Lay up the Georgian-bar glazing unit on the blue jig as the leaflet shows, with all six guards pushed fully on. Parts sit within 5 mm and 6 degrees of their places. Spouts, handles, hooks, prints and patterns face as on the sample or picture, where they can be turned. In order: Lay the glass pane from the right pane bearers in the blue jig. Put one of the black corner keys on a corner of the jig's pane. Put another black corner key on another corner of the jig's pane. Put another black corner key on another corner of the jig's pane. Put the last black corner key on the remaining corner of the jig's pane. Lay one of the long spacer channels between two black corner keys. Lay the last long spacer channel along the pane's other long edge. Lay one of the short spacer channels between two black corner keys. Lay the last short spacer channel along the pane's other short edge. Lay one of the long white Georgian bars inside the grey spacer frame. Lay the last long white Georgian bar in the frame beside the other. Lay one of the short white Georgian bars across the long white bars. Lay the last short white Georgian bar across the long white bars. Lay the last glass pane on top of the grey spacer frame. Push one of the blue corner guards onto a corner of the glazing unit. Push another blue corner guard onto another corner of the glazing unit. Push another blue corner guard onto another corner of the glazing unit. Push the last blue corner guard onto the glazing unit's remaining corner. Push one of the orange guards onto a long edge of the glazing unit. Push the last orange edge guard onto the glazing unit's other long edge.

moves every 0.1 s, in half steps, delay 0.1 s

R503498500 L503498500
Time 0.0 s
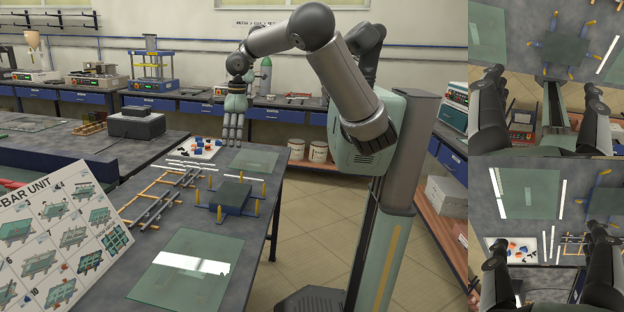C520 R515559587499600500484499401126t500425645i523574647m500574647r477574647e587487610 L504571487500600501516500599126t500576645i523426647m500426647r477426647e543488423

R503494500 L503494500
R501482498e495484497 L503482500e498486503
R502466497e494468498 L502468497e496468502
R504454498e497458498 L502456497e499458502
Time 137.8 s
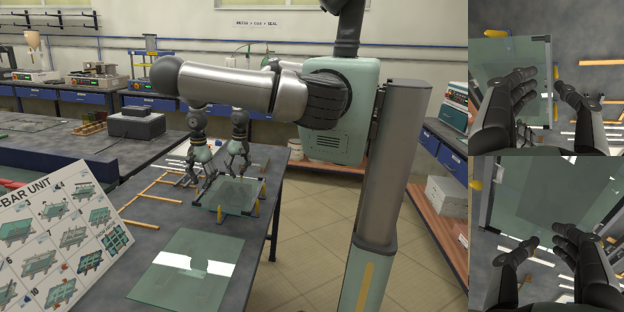C520 R504623535497600500403498477020t500480645i523518647m500518647r477518647e547522587 L472618494505600498409505541031t500525645i523476647m500476646r477476646e463517428

R406504564500532503500 L476484375502528501500t500513500i500488500m500488500r500489500
R404508567499532504500 L474484374500528503500t500513500i500488500m500489500r500488500
R408514565501532506500e466510471 L476486375500528503500t500513500i500488500m500488500r500488500
R415520562501532506500 L477490376500528503500t500513500i500488500m500488500r500488500
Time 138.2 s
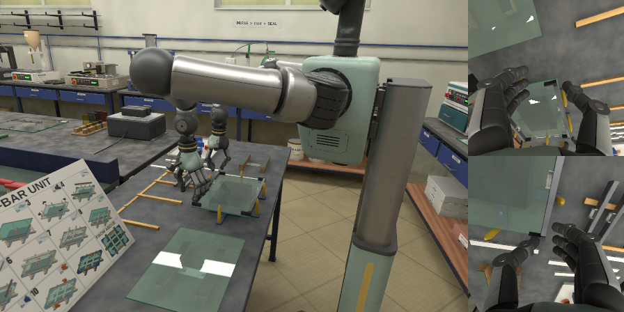C520 R480624551496600500400496505020t500480645i523518647m500518647r477518647e542524583 L466614463503600500422502562063t500541645i523460647m500460647r477460647e464512393

R421524557501528506500 L477494376500528503500t500512500i500489500m500488500r500488500e536496386
R439526545500522503500 L476498375499528502500m500492500r500492500e544500389
R455522532500514503500 L475500379499526502500
R476514517500508503500 L478504392499524502500
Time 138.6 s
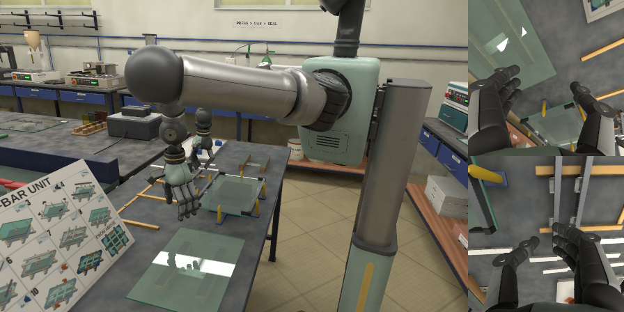C520 R464630562494600501403494524020t500480645i523518647m500518647r477518647e535529575 L460613436501600500436501577087t500553645i523448647m500448647r477448647e474513368

R491510509500504503500 L484506405499522502500
L490504434499516502500
L495502462499508502500t500501500
L499500484499504502500
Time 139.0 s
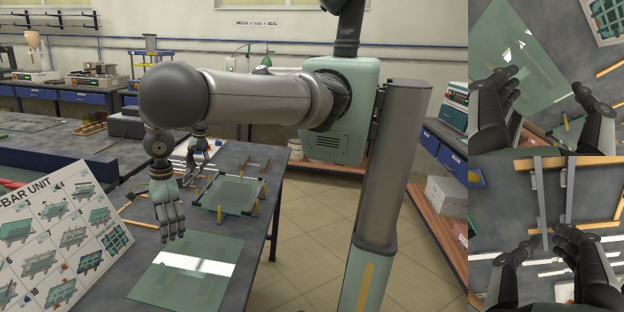C520 R461632564493600501404493527020t500480645i523518647m500518647r477518647e534530574 L457615419501600501447500585089t500554645i523448647m500447647r477447647e481517356

L502500497
hold
hold
hold
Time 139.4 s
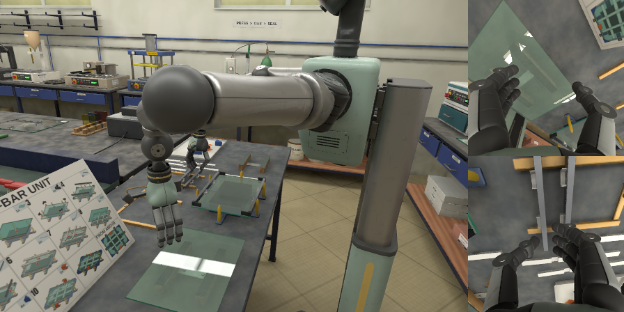C520 R461632564493600501404493526020t500480645i523518647m500518647r477518647e534530574 L457615417500600500449500586090t500554645i523448647m500447647r477447647e483518354

hold
L502496504
R505498503
L503498502
hold
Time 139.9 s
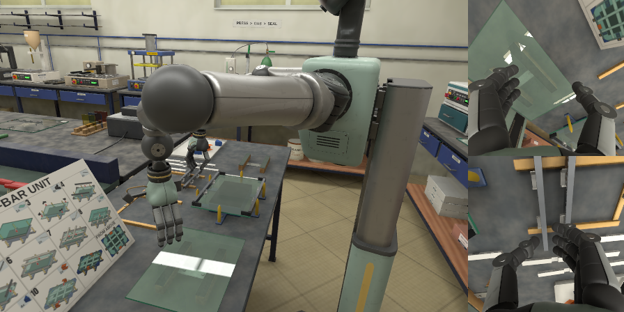C520 R461632564493600501404493526020t500480645i523518647m500518647r477518647e534530575 L457615417500600500449500586090t500554645i523448647m500447647r477447647e483517355

hold
hold
hold
hold
R504498501
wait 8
R503506500 Lt500496500i500503500m500503500r500503500
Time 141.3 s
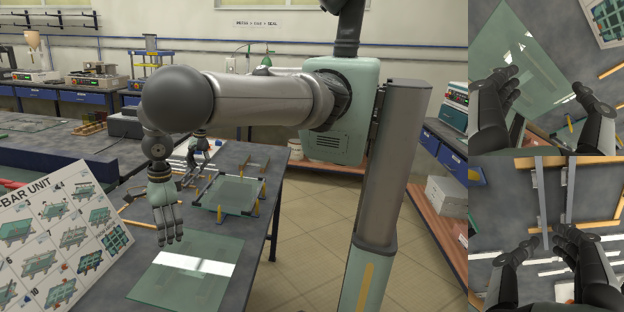C520 R462631564493600501404493526020t500480645i523518647m500518647r477518647e534530575 L457615417500600500449500586090t500554645i523448647m500447647r477447647e483517355

R503514500 Lt500493500i500506500m500506500r500507500
R502522501 Lt500490500i500509500m500510500r500510500
R502526501500502500500 Lt500490500i500511500m500511500r500511500
R503524500 Li500511500m500511500r500511500
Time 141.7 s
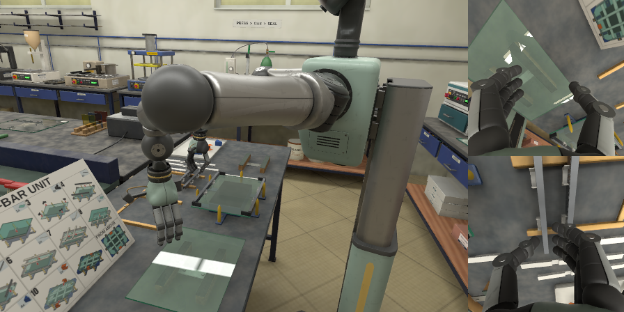C520 R461636564493600501404493527020t500480645i523518647m500518647r477518647e533533574 L457615417500600500449500586072t500546645i523456647m500456647r477457647e483517355

R504514501500500500500t500502500i500497500m500497500r500497500 Lt500494500i500512500m500511500r500511500
Rt500505500i500494500m500494500r500493500 Lt500495500i500512500m500512500r500512500
R504500501t500505500i500494500m500494500 Lt500493500i500505500m500505500r500505500
Rt500505500i500493499m500493499r500493499 Lt500491500i500505500m500505500r500505500
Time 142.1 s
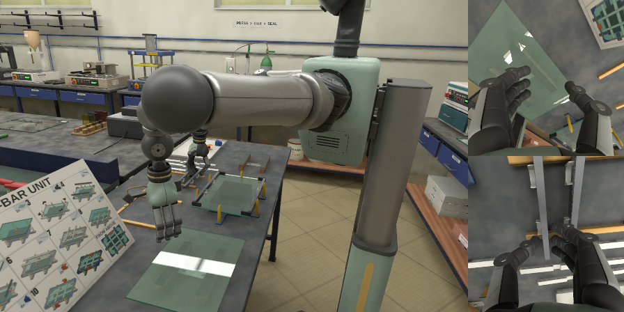C520 R461638564493600501404493527012t500483645i523514647m500514647r477513647e533535573 L457615417500600500449500586054t500540645i523469647m500468647r477469647e483517355

Rt500505500i500493499m500493499r500493499 Lt500493500i500501500m500501500r500501500
Rt500505500i500494500m500494500r500494500 Lt500496499i500505499m500504499r500504499
Rt500502500i500499500m500499500r500499500 Li500502500m500502500r500502500
Rt500508496i500497498m500497498r500497498 Lt500496500m500502500
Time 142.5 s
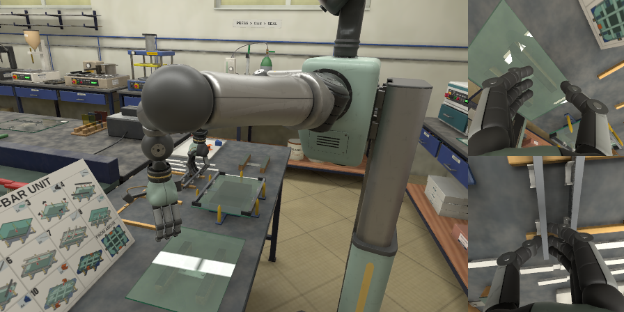C520 R461638564493600501404493527007t500485646i523510648m500510648r477509648e533534573 L457615417500600500449500586045t500533645i523472647m500471646r477472646e483517355

Rt500514493i500494496m500494496r500494496 Lt500495500i500502500m500502500r500502500
Rt500518491i500491496m500491496r500491496 Lt500488498i500506499m500506499r500506499
Rr500491496 Lt500499500i500499500m500501500r500500499
R502494501 Li500498500m500499500r500498500
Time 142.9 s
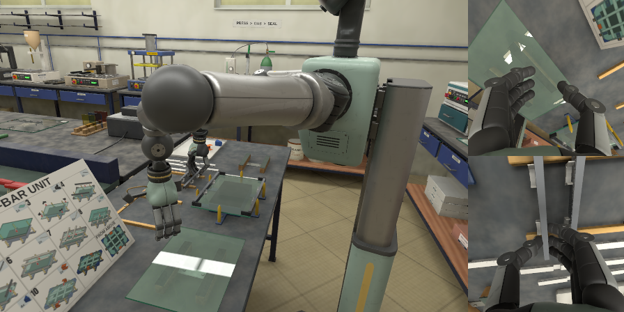C520 R461638564493600501404493527005t500487645i523510646m500510646r477509647e533535573 L457615417500600500449500586034t500526644i523475646m500475646r477475646e483517355

R504488501500498500500
R508478499500492500500
R512466496500482500500 Lt500501500
R518448495503468500500e506456512
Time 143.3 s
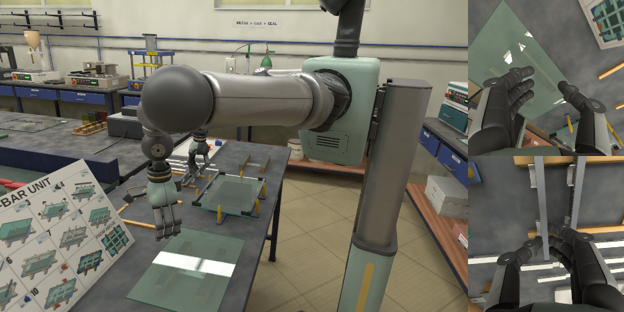C520 R462634564493600501402493520005t500487645i523510647m500510646r477509646e534532575 L457615417500600500449500586040t500529645i523472647m500472646r477472646e483517355

R525438493504454498500
R530438489504442498500
R535442485502430497500
R539456486503424495500
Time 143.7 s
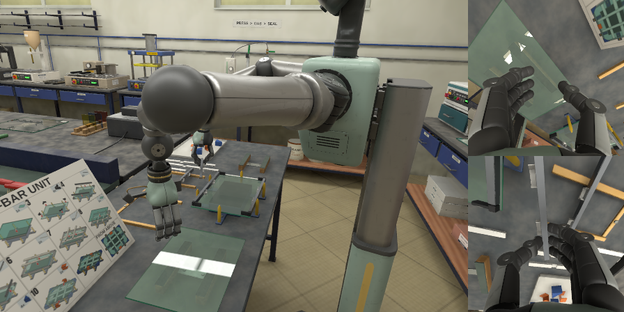C520 R467623562494600502401494484005t500487645i523510647m500510646r477509646e537522578 L457615417500600500449500586040t500530645i523472647m500472646r477472646e483518355

R541470487505420496500e514458508
R544486487505416496500e514466508
R543494484503414495500e511474505
R543500484503412495500e507474500
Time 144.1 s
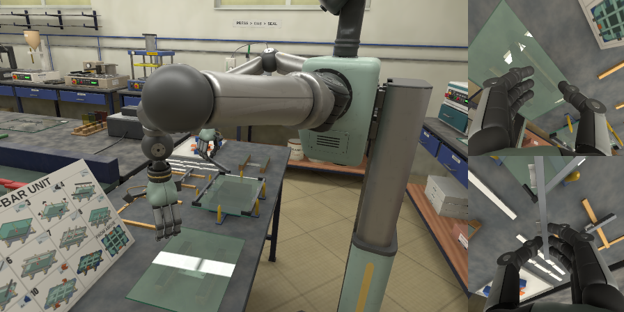C520 R476617558495600503429498430005t500487645i523510647m500510646r477509646e541513581 L457615417500600500449500586040t500530645i523472647m500472646r477472646e483517355

R543500484503412495500
R543500484503414495500
R543500484503414495500
R545502485505412493500e508496506
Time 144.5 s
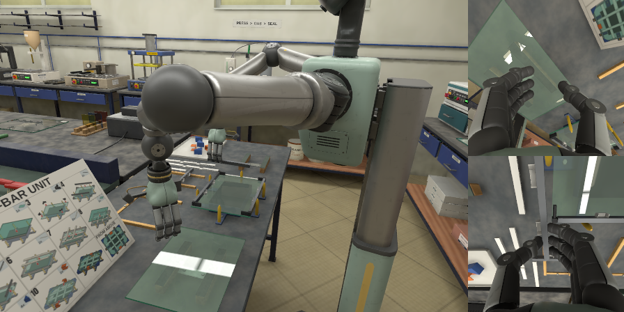C520 R486618554496600504496504400004t500487645i523510647m500510646r477509646e545507582 L457615417500600500449500586040t500530645i523472647m500472646r477472646e483517355

R543500484503412495500e508498506 L503498502
R544500482502414494500e508498506 L507496515
R543500484502412494500e510504510 L514494529500504500500
R545502485502412494500 L524494553500506500500
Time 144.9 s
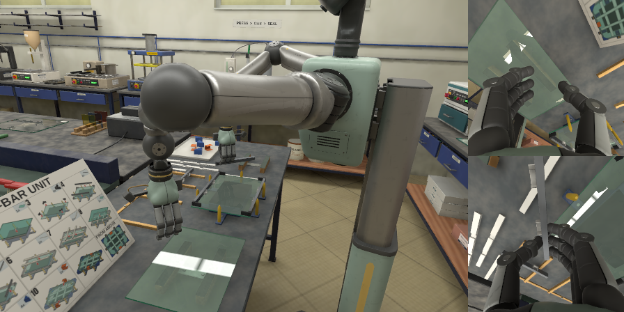C520 R495618551498600505559505420004t500487645i523510647m500510646r477509646e548506584 L458615420500600500450500586040t500530645i523472647m500472646r477472646e481516357

R544502487502414494500e509504509 L531496578500506500500e457478565
R545500485503412492500e509508509 L538500598502510501500e448476588
R545500485502412494500e507502505 L544502612502512501500
R546500483500412493500e508498506 L547506617500510500500
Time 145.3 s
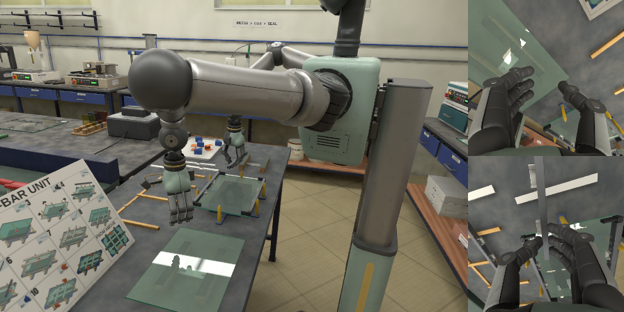C520 R505619547499600506596503473004t500487645i523510647m500510646r477509646e550507586 L465615440500600500456499590040t500530645i523472647m500472646r477472646e470512375

R543500484500412493500e509508509 L549510615500510500500
R544500482501410491500 L549512618502512501500
R544502482501412491500e502508504 L547512617502512501500
R543500484500414493500e505516506 L546516608502510501500
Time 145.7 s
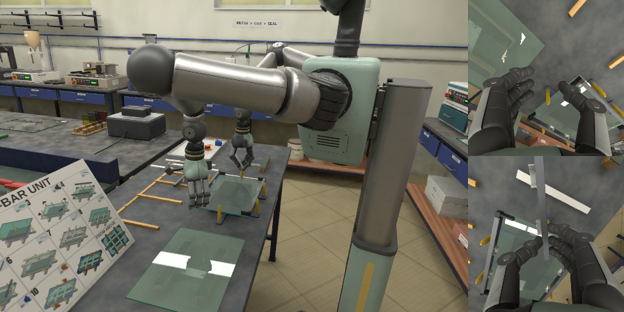C520 R514619544500600507592497538004t500487645i523510647m500510646r477509646e551507587 L475617465499600500463500593040t500530645i523472647m500472646r477472646e463512403

R544502482500412493500 L543524602501510498500
R542504483500416493500t500515493i500490496m500491496 L534532580501508498500
R539508483500420493500 L526538557502506501500
R530512485499436494500 L514538532
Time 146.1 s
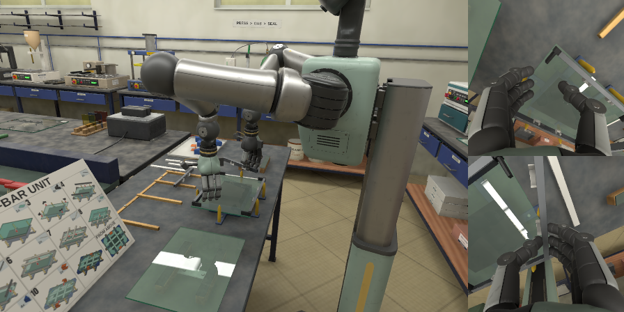C520 R523621541501600508551493586004t500487645i523510647m500510646r477509646e552509588 L482624484499600500469500595040t500530645i523472647m500472646r477472646e462518424

R524514487499452494500 L506534512
R515512493500472497500e501524506 L502522501
R508508496501488498500e503528510 L501510498
R504504498500496500500
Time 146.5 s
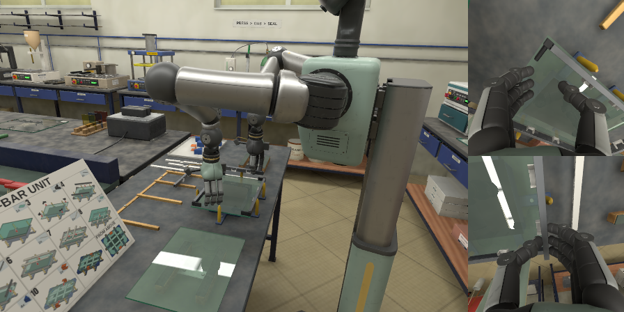C520 R526624539502600508528492596004t500487645i523510647m500509646r477509646e552513589 L482630486499600500469500595040t500530645i523472647m500472646r477472646e463521427

hold
hold
hold
hold
R500498497 L501500496
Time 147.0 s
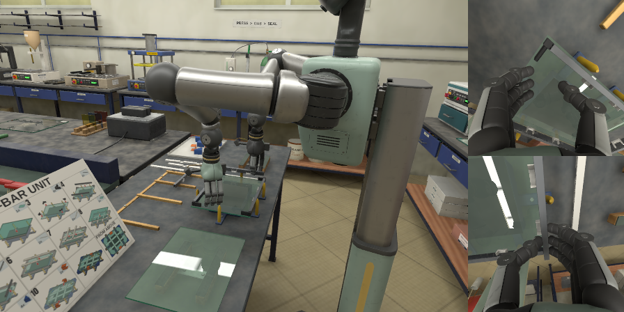C520 R526624539502600508528492596004t500487645i523510647m500509646r477509646e552513589 L482630486499600500469499595040t500530645i523472647m500472646r477472646e463521427

hold
L501500496
hold
L501498498
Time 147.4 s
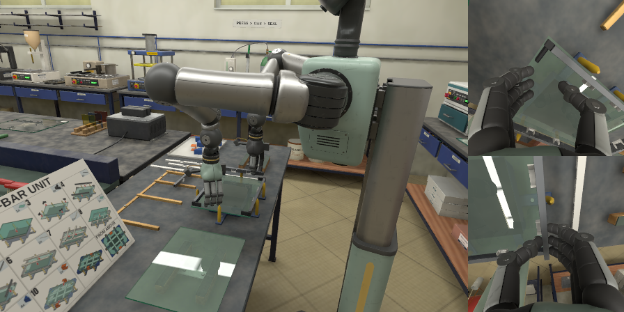C520 R526624539502600508528492596004t500487645i523510647m500509646r477509646e552513589 L482630485499600500469499595040t500530645i523472647m500472646r477472646e462522426

hold
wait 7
R501502498502498504500
R500506500503496507500
R500506500
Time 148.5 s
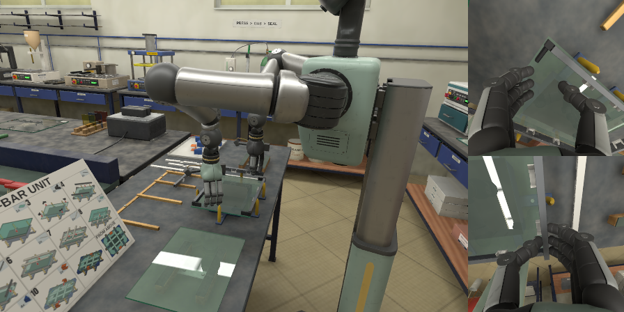C520 R525625539499600509527492596004t500487645i523510647m500509646r477509646e551514589 L482630485499600500469499595040t500530645i523472647m500472646r477472646e462522426

R501506498500500503500
R501506498
R504508498
R504506498500500503500
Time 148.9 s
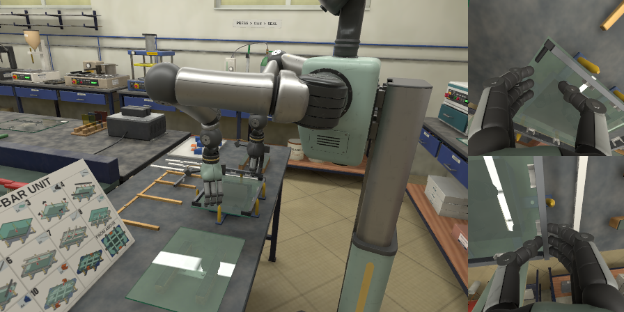C520 R525626539498600509527492596004t500487645i523510647m500509646r477509646e551515589 L482630485499600500469499595040t500530645i523472647m500472646r477472646e462522426

hold
R502500497
R504502498501500498500
R503502500501500496500
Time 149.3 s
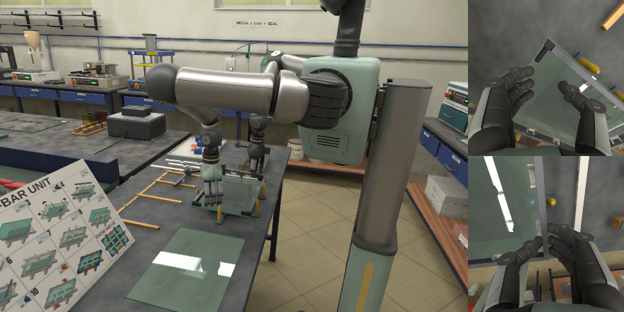C520 R526627539497600509527492596004t500487645i523510647m500509646r477509646e551516589 L482630485499600500469499595040t500530645i523472647m500472646r477472646e462522426

R501502498499500494500 L501500498
R500506497 L501508498
R501510498 L501516498
R503514500
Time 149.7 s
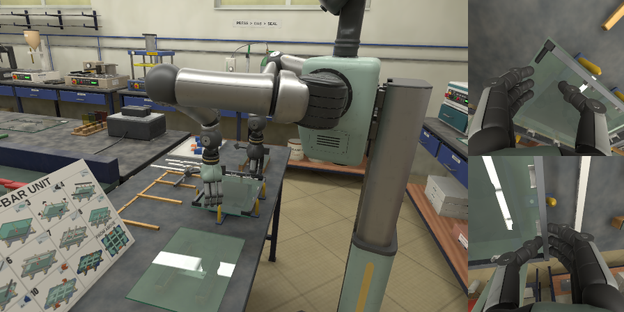C520 R526629539500600509527491596004t500487645i523510647m500509646r477509646e550517589 L482631485499600500469500595040t500530645i523472646m500472646r477472646e462522427

R501514498 L501510498
R500514500 Lr500500501
R500514500498500499500
R500514500 Lt500500501
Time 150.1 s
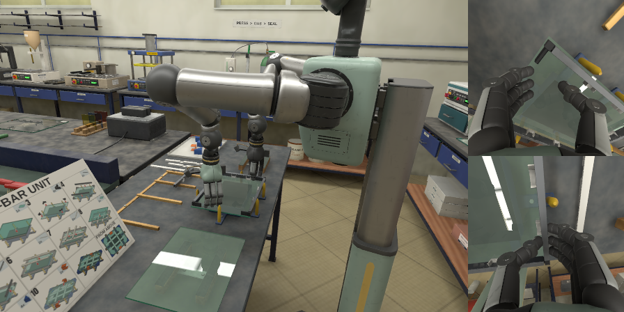C520 R526631539500600509526492596004t500487644i523510646m500509646r477509646e550518589 L482631485499600500469500595040t500530645i523472646m500472646r477472646e462522427

L501508498m500499501
R502506501 L501500498
R502500501 L501492498r500500501
hold
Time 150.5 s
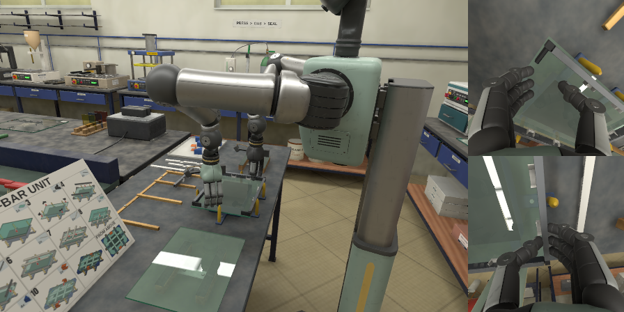C520 R526631539500600508526492596004t500488644i523510646m500510646r477510646e551519589 L482631485499600500469500595041t500530645i523472646m500472647r477472647e462522426

R503500500 L503494500
hold
hold
hold
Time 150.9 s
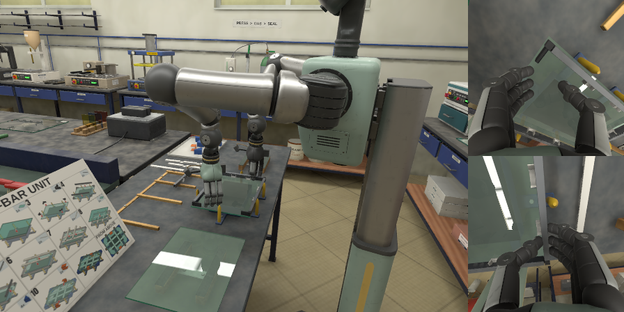C520 R526631539500600508526492596004t500487644i523510646m500510646r477510646e551518589 L482630485499600500469499595041t500530645i523472647m500472647r477472647e462522426

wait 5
R501498498t500508497i500496499m500496499r500495499 L501494498
Rt500499500i500499500m500499500r500499500 L501488498
Ri500501500m500501500r500501500 L499476494500502500500
R503498500 L496466485500504500500t500501499i500499500r500499499
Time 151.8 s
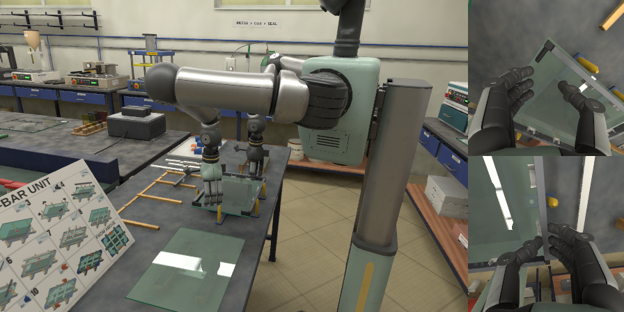C520 R526630539500600508526492596007t500486644i523511647m500510647r477510647e550518589 L482628485499600500469499595041t500530645i523472647m500472647r477472647e462520425

Rt500500499i500501499m500501499r500501499 L490460466500510500500t500504499i500496500m500496499r500496499e498466462
R501498498t500499500i500501500m500501500r500501500 L480458445500516500500t500508500i500492500m500493500r500492500e498462440
R500494497t500496500i500504500m500504500r500504500 L470464420500524500500t500510500i500490500m500490500r500489500e502468418
R500490497t500496500 L464472401498530499500t500512500i500488500m500489500r500488500
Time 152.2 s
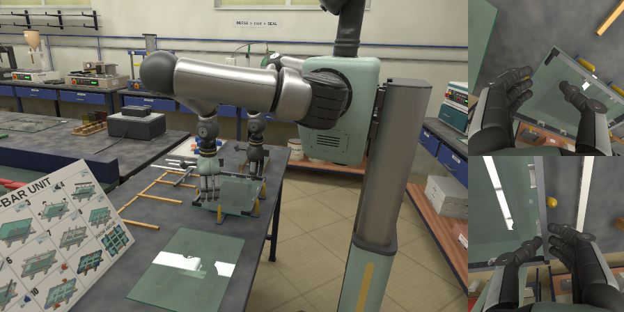C520 R526630539500600508526492596009t500485644i523512647m500512646r477512647e551518589 L479620477499600501479499598050t500534645i523467647m500467647r477467647e462513412

R500482497502502501500t500497500i500504500m500504500r500504500 L458476390498534499500t500512500i500488500m500488500r500488500
R498474499502506501500t500499500r500503500 L457480384500534500500t500513500i500488500m500488500r500488500
R492472501500518500500 L459484385500534500500t500512500i500489500m500488500r500489500
R484474506500534503500t500499500i500502500m500502500r500502500e504482501 L459486385498536499500e538494387
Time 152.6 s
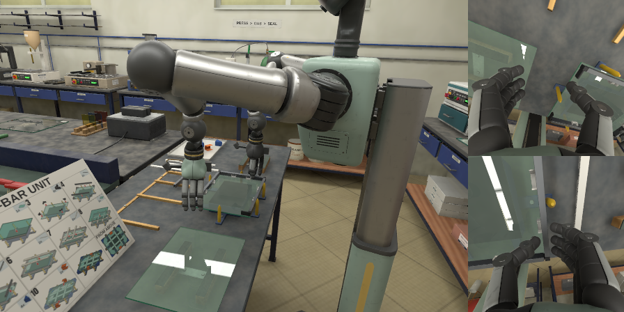C520 R525626539500600509530492595016t500482644i523516647m500516646r477516647e552515589 L470615453500600501504499600077t500548645i523453647m500453647r477453647e467510384

R472480512501556506500e504486501 L459490385497536500500e543500393
R462486515500572507500e503496502 L460494391497534500500e546510403
R455490519499584509500r500501500e502504501 L464498399498532499500e547516416
R455494519499586509500e500508500 L471502416498526499500e538516439
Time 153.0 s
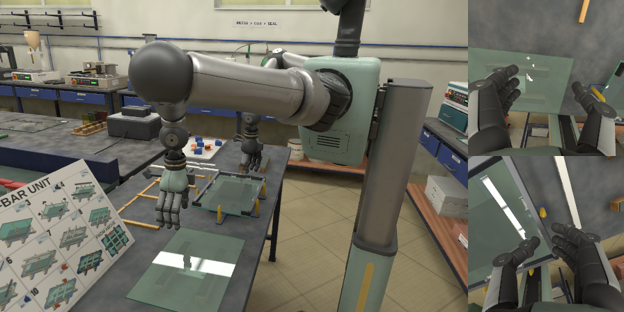C520 R518622542500600508569494572019t500481644i523518647m500518646r477518647e552514589 L461614428500600501529499596089t500554645i523448647m500447647r477447647e478512362

R452496520499590509500e497510500 L478504441499518502500
R455496519499588509500e494514498 L489502468499512502500
R452496520499590509500e491512496 L496500485e505510489
R455500519497588508500e491512496
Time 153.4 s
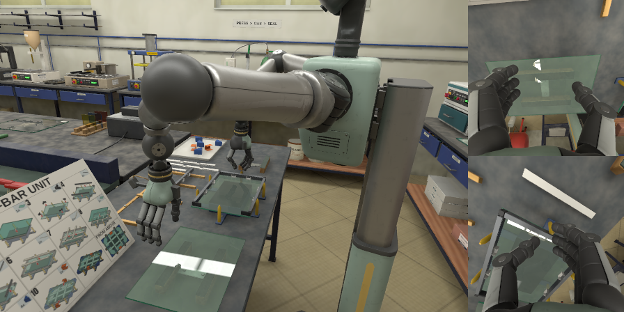C520 R508621545499600507598500521019t500481644i523518647m500518646r477518647e552515589 L457615417500600501541499591090t500554645i523447647m500447647r477447647e482514356

R455500519497590508500
R455500519498590506500
R455500519498588506500
R455500519497588508500 L503498500
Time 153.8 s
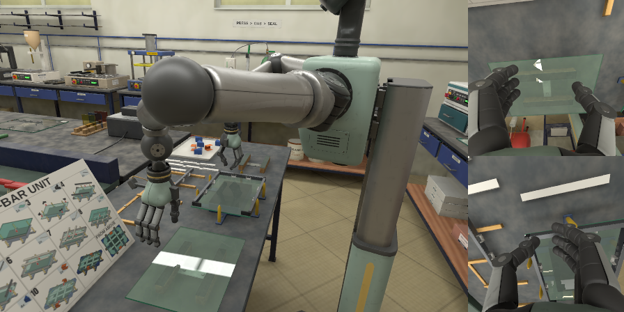C520 R496621550498600505585504448019t500481644i523518647m500518646r477518647e549520588 L457615417500600500541500591090t500554645i523447647m500447647r477447647e483515355

R455502519497588508500
R453504518498590506500e477514484
R454504517498588506500
R453504518497588508500
